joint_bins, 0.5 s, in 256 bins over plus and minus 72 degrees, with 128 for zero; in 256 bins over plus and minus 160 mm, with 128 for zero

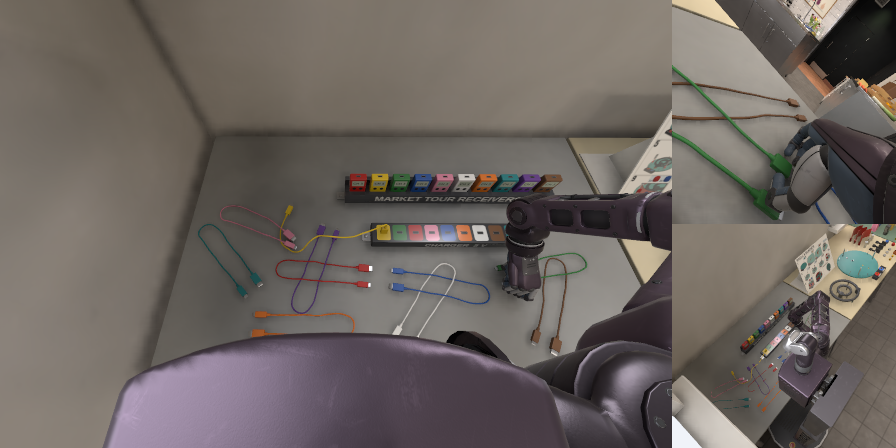R joints 80 62 -136 87 98 -72 -170, 275 -414 802, -2 0 -100, -98 -19 2, 15, tips 14 20 90, 14 59 91, 6 36 62, -8 34 55, -18 33 49. Torso joints 730. Base. Head 0 63. Camera 113 -3 1431, 45 0 -89, 0 -100 0

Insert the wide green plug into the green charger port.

128 128 128 128 128 128 128 19 128 128 128 129 122 128 128 128 128 128 128 128 128 128 128 128 128 128 128 128 128
